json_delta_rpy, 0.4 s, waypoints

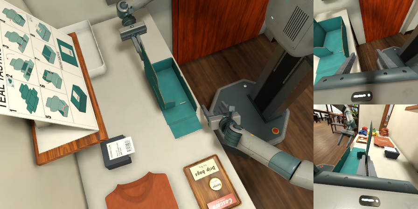R 661 -219 992, -2 94 -34, 100 2 1, 6. L 432 85 849, -15 -79 -59, -98 19 -1, 84. Base. Camera 805 489 1887, -11 -45 -89, -93 36 -7

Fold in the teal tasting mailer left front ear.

{"right": {"position": {"x": 0.3, "y": -0.2, "z": -3.3}, "rotation": {"roll": -0.2, "pitch": 0.4, "yaw": -0.1}, "grip": 0.00}, "left": {"position": {"x": 43.1, "y": -48.3, "z": -9.3}, "rotation": {"roll": -0.2, "pitch": 0.2, "yaw": -1.8}}, "base": {"forward": 0.3, "left": -0.4, "turn_left": 0.0}}
